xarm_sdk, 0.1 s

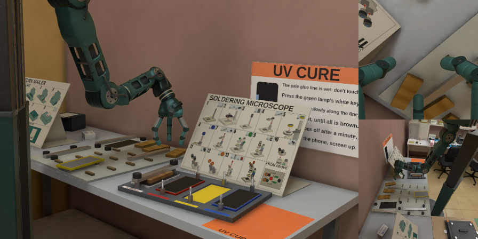R 416 240 90, 0 0 -100, -83 55 0, 77, tips 0 -47 153, 40 23 152, -41 23 153. Base. Camera 237 -1385 467, 13 98 -18, 99 -13 2
arm.set_servo_cartesian([415.7, 240.4, 89.8, -179.8, -0.1, -123.6])
arm.set_gripper_position(443)
arm.move_thumb(0.0, -46.9, 152.9)
arm.move_index(40.3, 23.3, 152.2)
arm.move_middle(-40.6, 23.4, 152.7)
base.move(0.0, 0.0, 0.0)

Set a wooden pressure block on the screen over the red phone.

arm.set_servo_cartesian([433.4, 293.2, 83.1, -180.0, 0.3, -122.7])
arm.set_gripper_position(441)
arm.move_index(40.7, 23.3, 152.2)
arm.move_middle(-40.1, 23.0, 152.0)
